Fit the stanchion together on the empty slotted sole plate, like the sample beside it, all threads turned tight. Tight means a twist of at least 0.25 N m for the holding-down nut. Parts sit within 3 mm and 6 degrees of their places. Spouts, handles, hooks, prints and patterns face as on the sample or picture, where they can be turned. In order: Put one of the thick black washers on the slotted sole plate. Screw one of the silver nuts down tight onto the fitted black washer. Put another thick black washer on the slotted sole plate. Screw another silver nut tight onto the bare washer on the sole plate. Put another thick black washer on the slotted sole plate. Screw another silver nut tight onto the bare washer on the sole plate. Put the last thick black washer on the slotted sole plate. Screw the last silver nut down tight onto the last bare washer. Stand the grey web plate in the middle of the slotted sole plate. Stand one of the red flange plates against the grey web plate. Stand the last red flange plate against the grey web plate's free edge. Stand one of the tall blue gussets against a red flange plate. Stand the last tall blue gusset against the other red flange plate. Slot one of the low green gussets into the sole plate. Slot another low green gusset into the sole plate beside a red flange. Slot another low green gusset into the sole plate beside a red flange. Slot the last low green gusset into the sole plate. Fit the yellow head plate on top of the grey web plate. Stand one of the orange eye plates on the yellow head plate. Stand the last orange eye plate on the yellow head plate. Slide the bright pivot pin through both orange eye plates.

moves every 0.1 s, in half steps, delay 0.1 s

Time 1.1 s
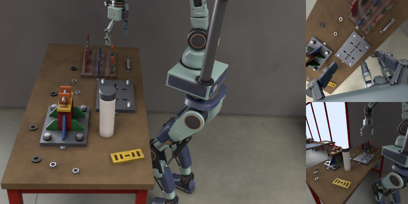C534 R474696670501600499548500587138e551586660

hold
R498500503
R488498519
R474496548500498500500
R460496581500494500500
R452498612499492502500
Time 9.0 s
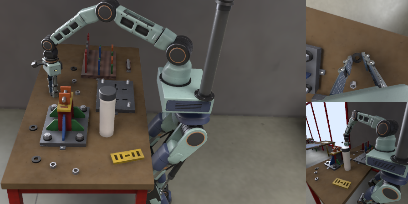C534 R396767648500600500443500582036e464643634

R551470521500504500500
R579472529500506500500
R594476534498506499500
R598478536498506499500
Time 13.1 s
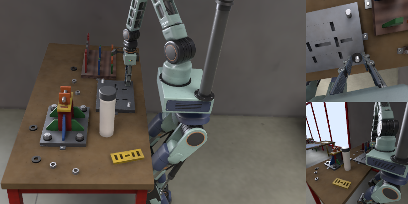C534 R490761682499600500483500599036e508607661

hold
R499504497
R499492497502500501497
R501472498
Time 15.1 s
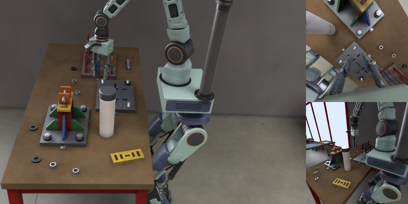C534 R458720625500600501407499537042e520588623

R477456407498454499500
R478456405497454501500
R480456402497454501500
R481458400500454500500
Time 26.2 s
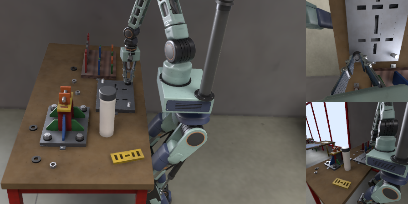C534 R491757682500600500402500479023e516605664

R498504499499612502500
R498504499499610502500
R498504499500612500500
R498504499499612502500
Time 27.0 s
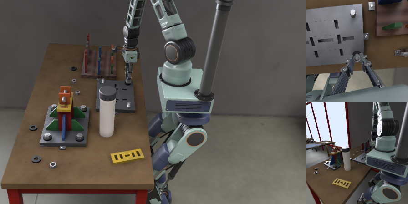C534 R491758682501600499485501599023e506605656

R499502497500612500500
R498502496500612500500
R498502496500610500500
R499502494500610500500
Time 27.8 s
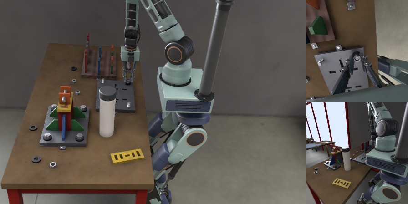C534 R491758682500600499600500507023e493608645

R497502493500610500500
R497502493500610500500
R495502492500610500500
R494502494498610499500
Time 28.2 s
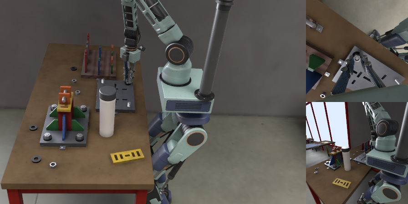C534 R492758682500600499573500432023e487611640

R494502494498612499500
R494502494500610500500
R494502494498610499500
R494500494497610501500
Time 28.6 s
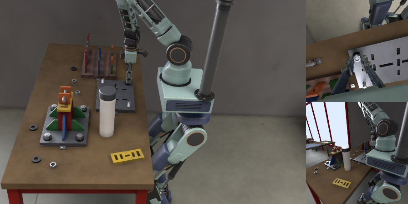C534 R492758682500600500499500400023e481615634

R494500494500604500500
R494500494500566500500
Re491510492
hold
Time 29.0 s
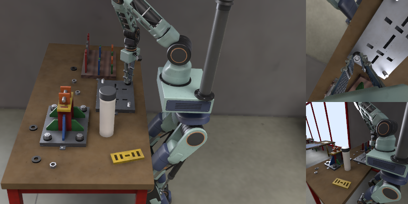C534 R492758682500600500436500423023e476619629

hold
R496500495497500501521
hold
hold
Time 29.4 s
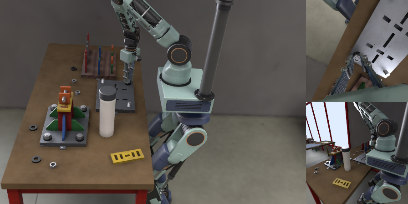C534 R492758682500600500435500424024e476619629

hold
hold
hold
R500500500500476500500
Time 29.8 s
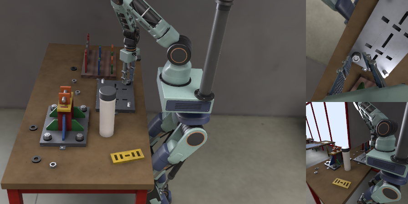C534 R491758682500600499435499424044e476619629

R500500500502434501500
R499500502502404501500e518484516
R500500500500394500500
R500500500500392500500
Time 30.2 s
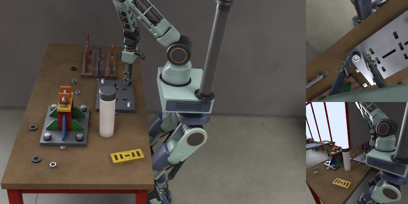C534 R491758682500600500482500402044e478617631

R500498500500392500500
R502500501500392500500
R499500502499394502500
R499500502499392502500
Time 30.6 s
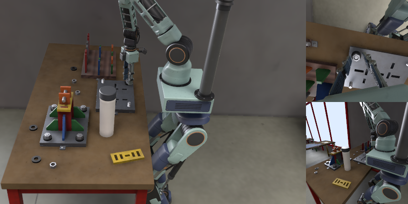C534 R491758681500600499559499419044e484613637

R500498500500394500500
R501500498500392500500
R502500501500392500500
R502500501500394500500
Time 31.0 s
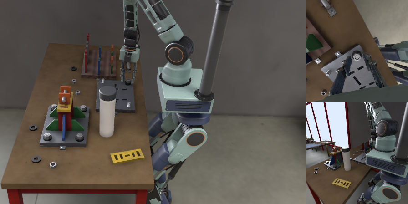C534 R491758681500600499599499487044e491609643

R500500500500394500500
R500500500500394500500e526492522
R500498500499394502500
R500498500499394502500
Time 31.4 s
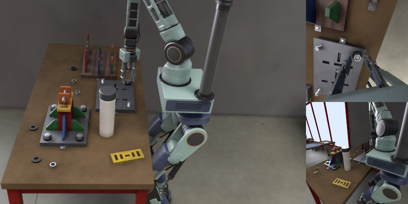C534 R491758682501600499579500562044e497607648

R502500501500392500500
R500500500500394500500
R500500500500394500500
R502500501500394500500
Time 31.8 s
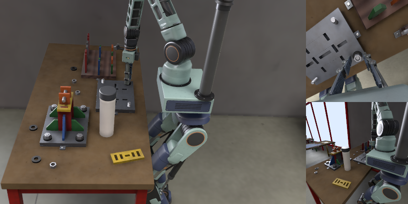C534 R491758681500600499510501600044e503605654

R500500500500392500500
R500500500500394500500
R500500500500394500500
R500500500500394500500e521500516
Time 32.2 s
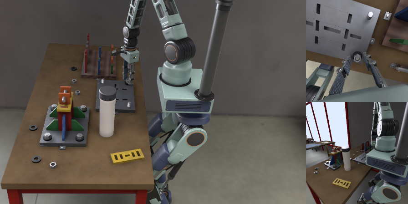C534 R491758682501600499435501576044e509605658

R500500500500394500500
R500500500500418500500
R502500501499460502500
hold
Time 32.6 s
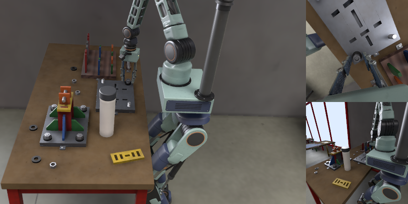C534 R491758682501600500402501519044e513605661

hold
R498500499500502500469
hold
R500500500
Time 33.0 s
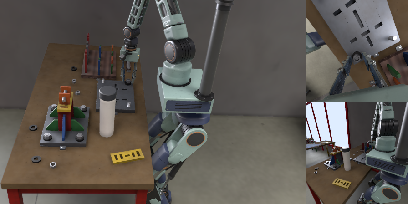C534 R491758681500600499402500518038e514605662

hold
hold
hold
hold
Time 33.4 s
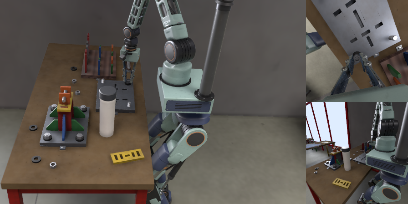C534 R491758681500600499402500518023e514605662

hold
R499500502500524500500
R499500502500566500500
R500500500500596500500
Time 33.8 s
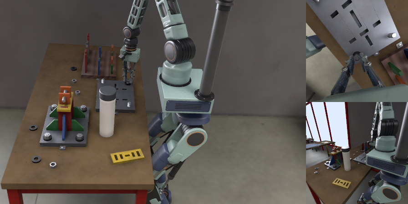C534 R491758681500600499405500531023e514605662

R500500500500606500500
R500500500500608500500
R500500500500606500500e467502474
R501500498500608500500
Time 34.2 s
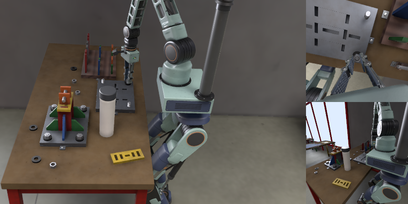C534 R491758682500600499455501589023e509605658

R499500497500608500500
R499500497498608499500
R499500497498606499500
R500500496500608500500
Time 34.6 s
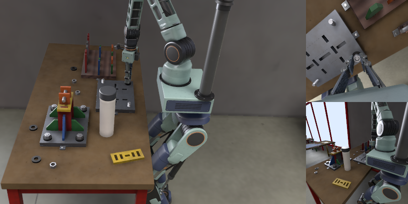C534 R491758682500600499535500594023e502606653

R500500496498606499500
R499500494498606499500
R499500494498606499500
R499500494497606501500
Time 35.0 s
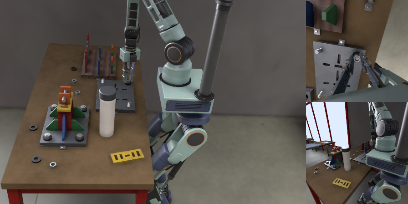C534 R491758682500600500592500540023e496607648

R497500493497608501500
R497500493497606501500
R495500492497606501500
R495500492497604501500
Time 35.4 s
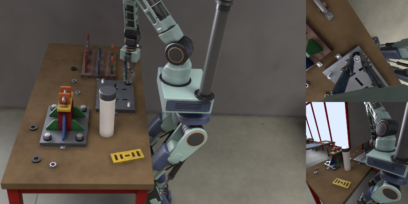C534 R492758682501600500592499461023e490609642

R495500492499606502500
R495500492499608502500
R494500494497606501500e467522470
R493500493499604502500
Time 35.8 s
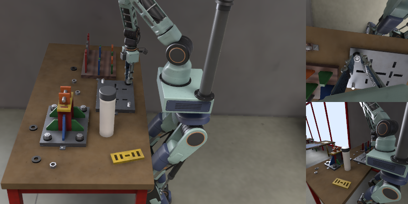C534 R492758682501600500535499406023e484613637

R493500493499606502500
R494500494499606502500
R494500494499606502500
R493500496499582502500
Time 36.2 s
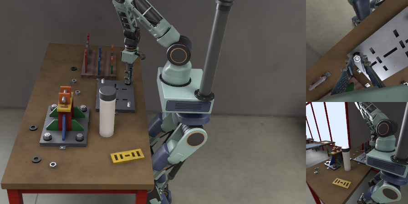C534 R492758682500600500457500410023e478618631

R493500496499538502500
hold
R493500496499500502500
hold
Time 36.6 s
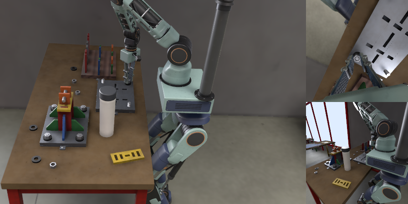C534 R492758682500600500434500425023e476620629

hold
R493500496499498502521
hold
hold
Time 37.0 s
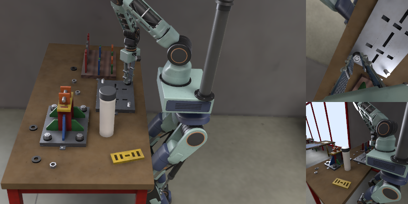C534 R491758682500600500433500425029e475620629

R501500498
R503500499500498500500
hold
R500500500500474500500
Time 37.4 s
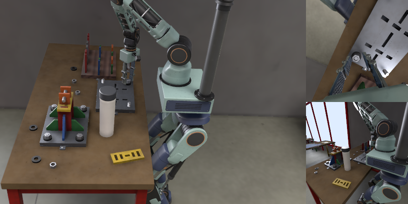C534 R491758682500600500434500425044e476619629

R500500500500432500500
R500500500500404500500e515486517
R500500500500394500500
R500500500500392500500
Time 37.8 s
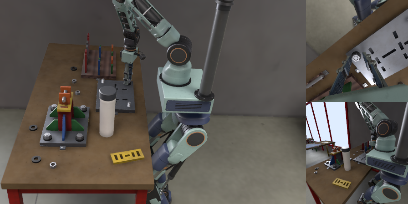C534 R491758681500600499481499402044e478617631

R500500500500392500500
R502500501500394500500
R500498500499392502500
R500498500499394502500
